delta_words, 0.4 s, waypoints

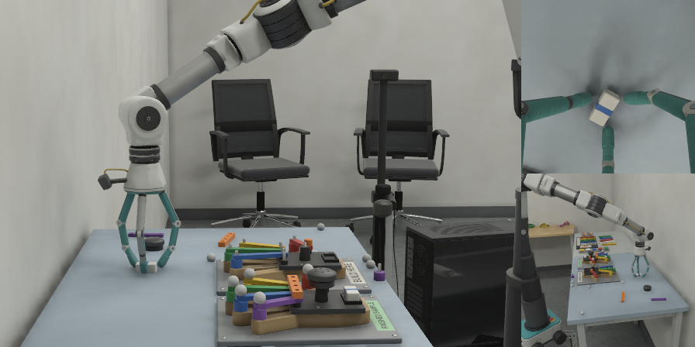R -223 442 1604, 0 100 0, 4 0 100, 44, tips 0 -28 199, 24 14 199, -25 14 199. Base. Camera 458, 0 16 99, 100 0 0

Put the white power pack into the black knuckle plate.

R right 0 tipaway 0 close 10t500506500i496498500m504498500 B500499500
